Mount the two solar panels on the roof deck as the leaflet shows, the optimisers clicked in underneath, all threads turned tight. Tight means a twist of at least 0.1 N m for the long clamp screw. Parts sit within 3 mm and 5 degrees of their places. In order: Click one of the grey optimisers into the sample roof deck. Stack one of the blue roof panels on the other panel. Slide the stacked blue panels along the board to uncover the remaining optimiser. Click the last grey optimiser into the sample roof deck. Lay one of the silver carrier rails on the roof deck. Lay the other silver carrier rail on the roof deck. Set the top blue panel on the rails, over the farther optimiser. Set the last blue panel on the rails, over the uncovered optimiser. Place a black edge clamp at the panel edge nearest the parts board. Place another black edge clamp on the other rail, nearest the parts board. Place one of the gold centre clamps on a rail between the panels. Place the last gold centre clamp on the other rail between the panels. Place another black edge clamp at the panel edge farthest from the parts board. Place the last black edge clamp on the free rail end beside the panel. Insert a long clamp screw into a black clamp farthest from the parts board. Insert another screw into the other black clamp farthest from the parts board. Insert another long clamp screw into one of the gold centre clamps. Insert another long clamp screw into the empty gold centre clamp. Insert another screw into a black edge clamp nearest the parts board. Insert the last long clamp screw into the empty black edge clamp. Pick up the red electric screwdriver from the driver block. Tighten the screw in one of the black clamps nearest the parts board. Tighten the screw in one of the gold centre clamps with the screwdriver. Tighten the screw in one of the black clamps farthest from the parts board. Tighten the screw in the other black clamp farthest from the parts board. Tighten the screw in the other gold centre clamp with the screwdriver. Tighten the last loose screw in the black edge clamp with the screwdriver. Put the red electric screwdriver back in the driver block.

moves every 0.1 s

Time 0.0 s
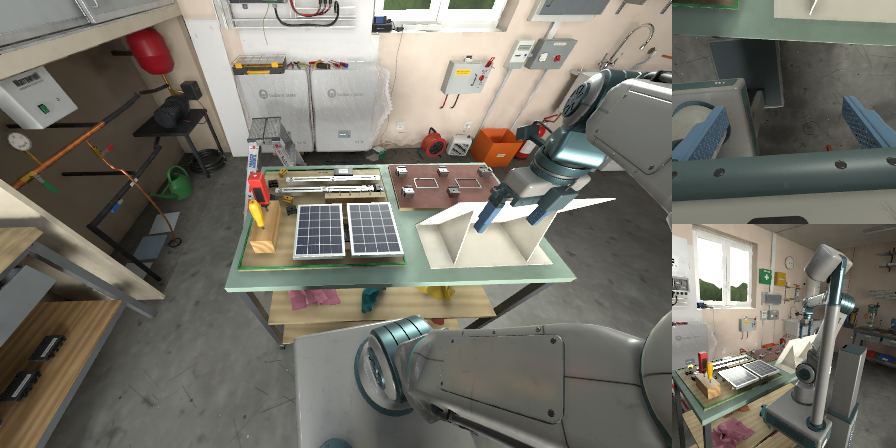C549 R586584323500600501599499517110e546520245

hold
R500497500
R500491500e500491500
R500483500e500482500
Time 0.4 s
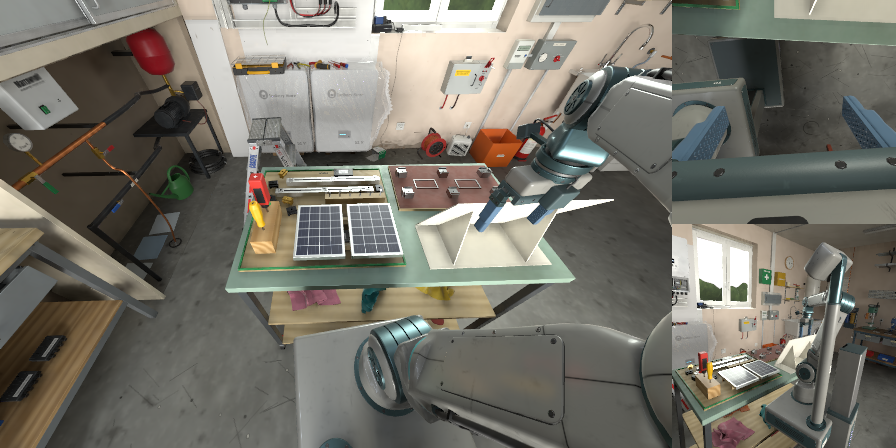C549 R586583323500600501599499517110e546521245

R500476500e500477500
R500473500e500478500
R500475500e500479500
R500479500e500479500
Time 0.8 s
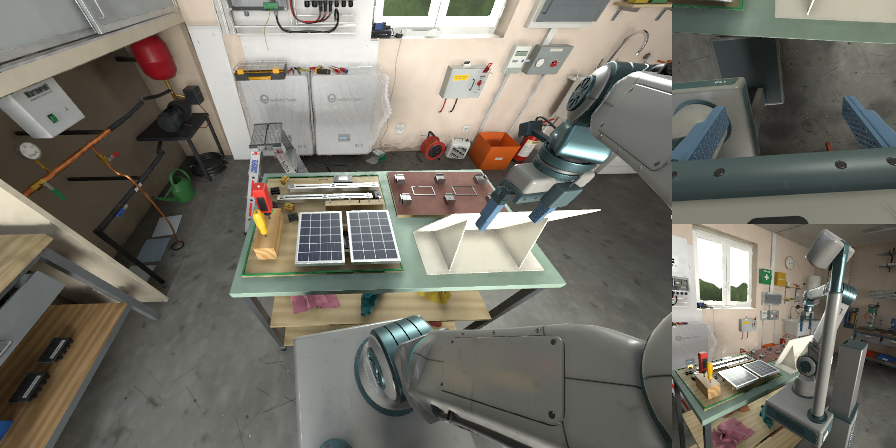C549 R586582323500600501599499517110e546521245

R500483500e500479500
R500490500e500482501
hold
hold
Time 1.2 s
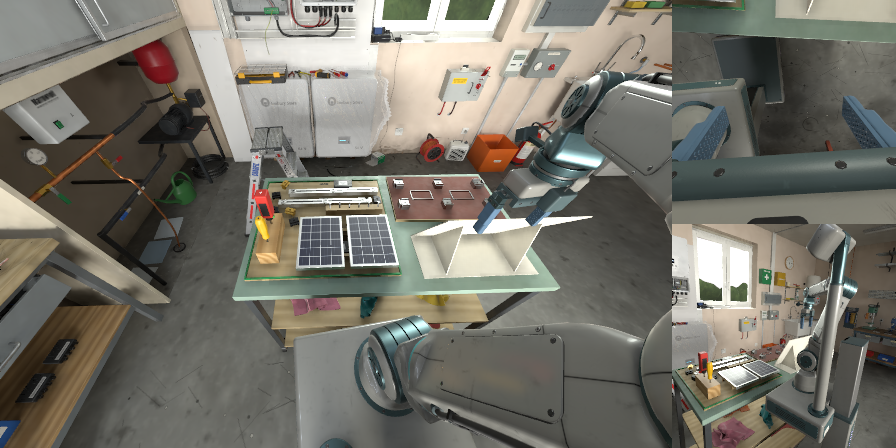C549 R586584323500600501599500517110e546520245

hold
hold
hold
B500500499
B499500495
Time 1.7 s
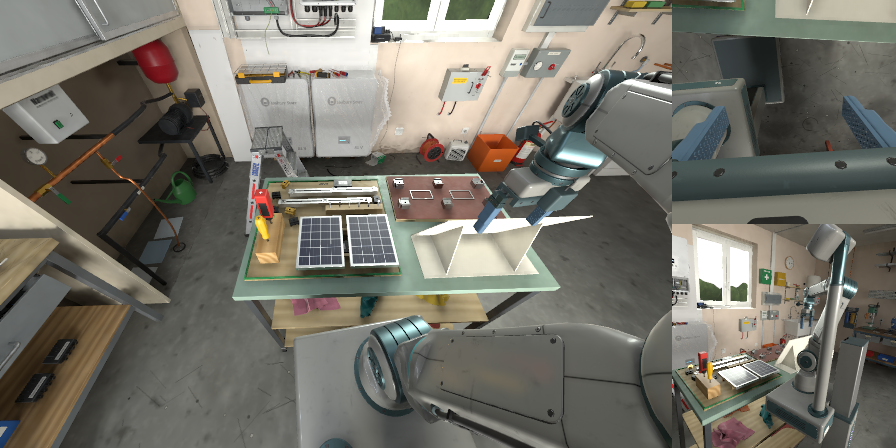C549 R586584323500600501599499517110e546520245

B498500489
B497500483
B497500477
B496500472
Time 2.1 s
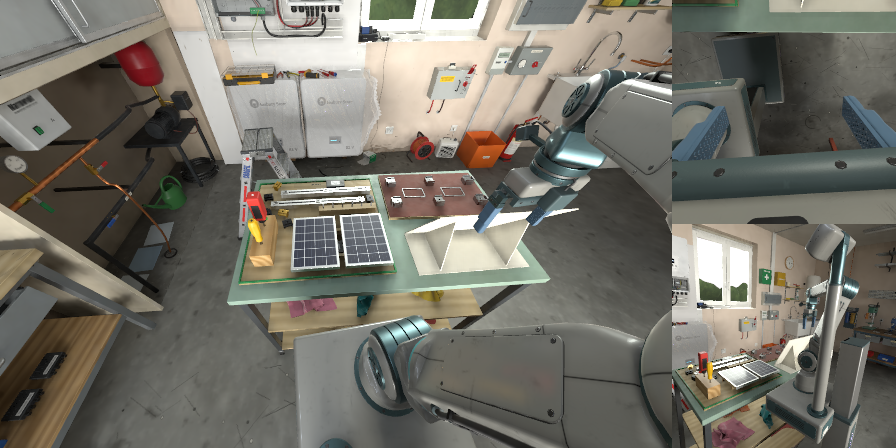C549 R586584323500600501599499517110e546520245

B495500467
B494500463
R501499499 B493500458
B492500452
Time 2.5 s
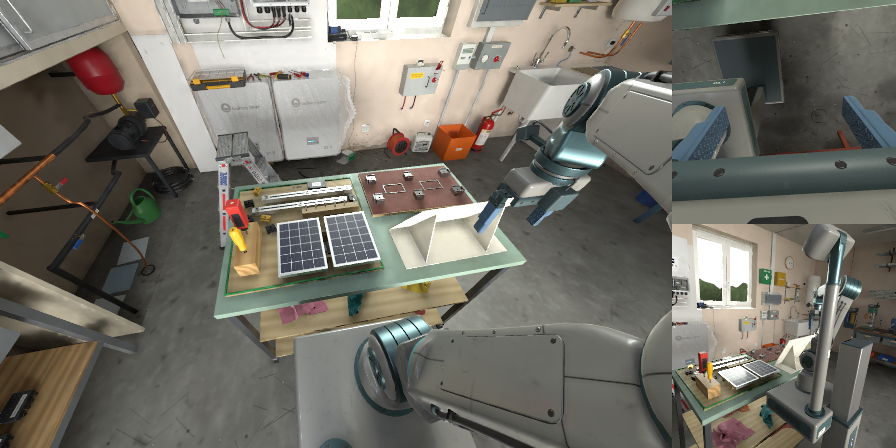C549 R587584323500600501599499517110e546520245

B492500447
B491501443
B490501440
B490501436
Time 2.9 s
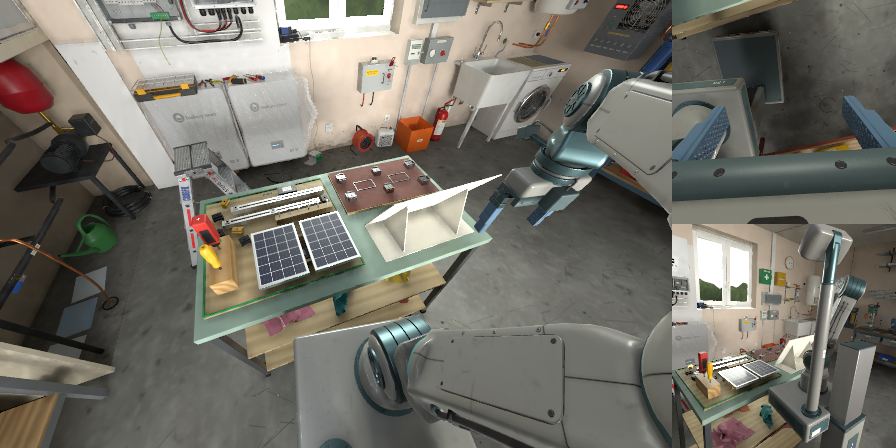C549 R587584323500600501599499517110e546520245

B489501432
B488501428
B488501425
B488501422
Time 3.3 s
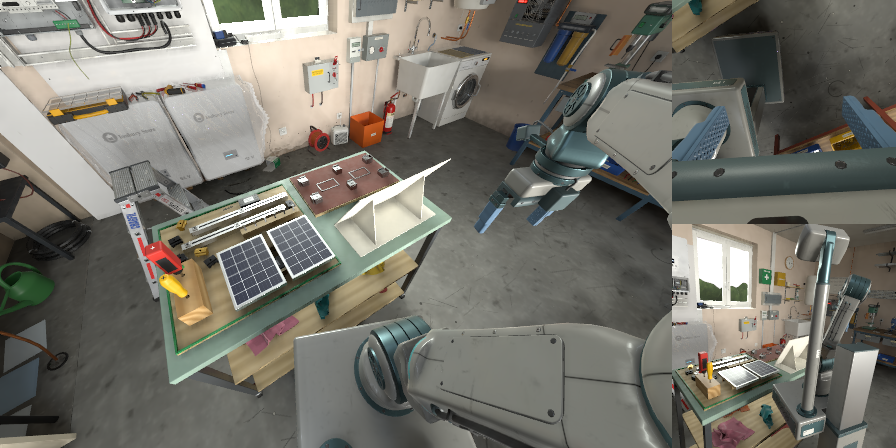C549 R587584323500600501599499517110e546520246

R500500500 B487501420
B487501418
B487501416
B486501413
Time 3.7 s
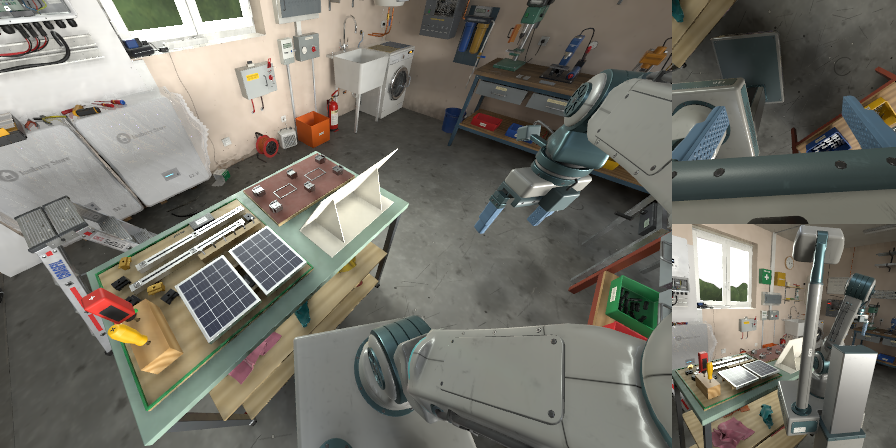C549 R587584323500600501599499517110e546520246

B486501412
B486501412
B486502412
B486502411
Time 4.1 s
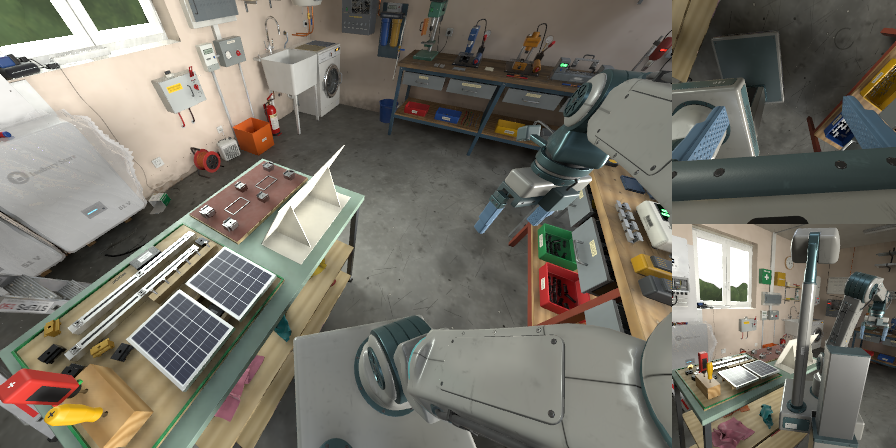C549 R587584323500600501599499517110e546520246

B486502411
B486502413
B486502415
R500500500 B487502416
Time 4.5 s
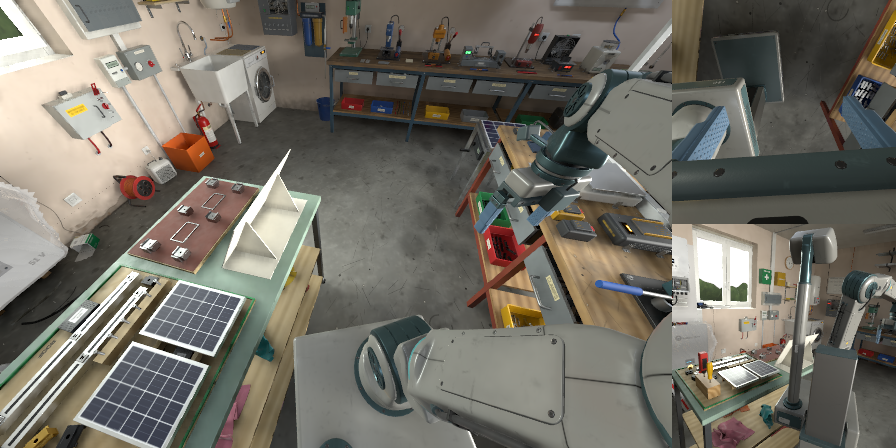C549 R587584323500600501599500517110e546520246

B487502417
B487502419
B487502422
B488502425
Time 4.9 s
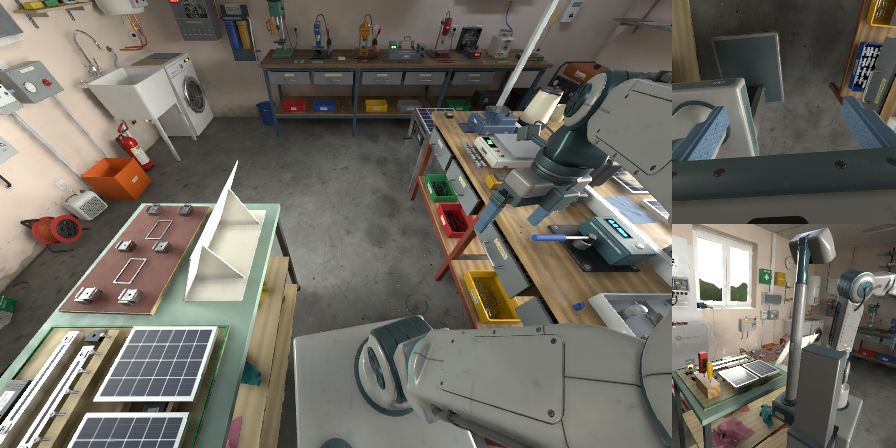C549 R587584323500600501599500517110e546520246

B489502428
B489502431
B490502434
B490501437
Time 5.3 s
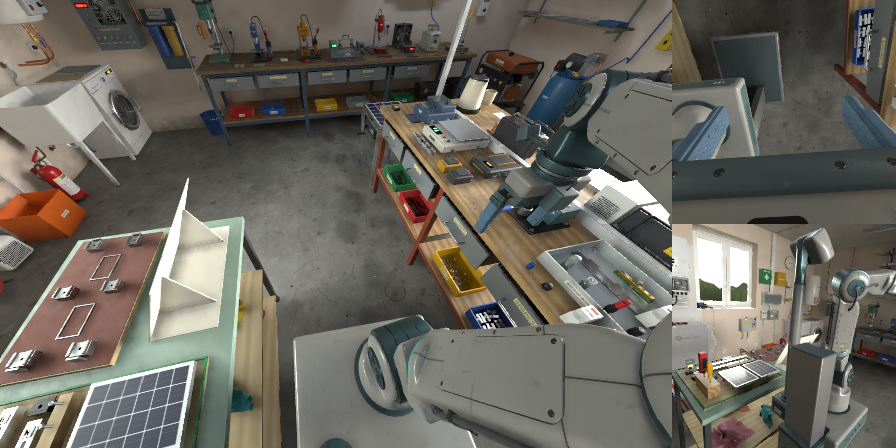C549 R587584323500600501599499517110e546520246

B491501441
B492501445
B493501450
B493501454
